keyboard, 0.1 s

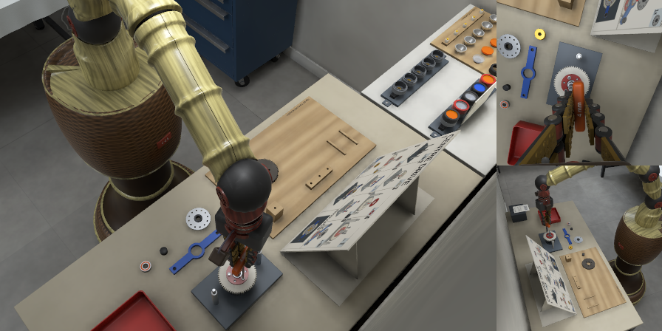R 0 839 345, 0 100 0, 88 0 -47, 15. Base. Camera 1039, 1 83 56, 100 -1 0

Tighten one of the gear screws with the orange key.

> e12 x15
